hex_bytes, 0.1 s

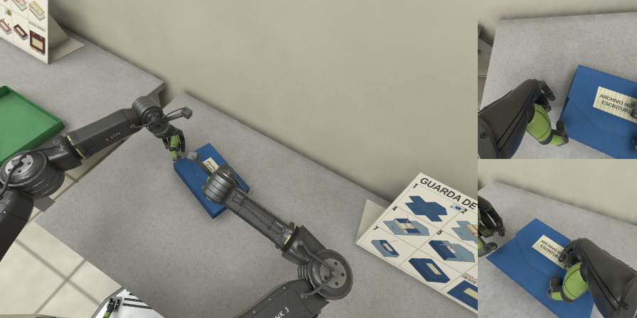R 9 706 364, -36 92 11, 60 14 79, 18, tips 17 24 106, 17 70 107, 6 44 74, -10 40 66, -21 39 59. L -99 711 455, 29 81 -50, -10 -50 -86, 28, tips 16 -17 107, 16 -77 107, 6 -44 75, -10 -40 66, -21 -39 60. Base. Camera 751, 12 83 54, 99 -14 0

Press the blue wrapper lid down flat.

8027E4808800800800CE3800800800800800800800800800800800800800800800800800800800800800B65800800800800800800800800800800800800800800800800800800
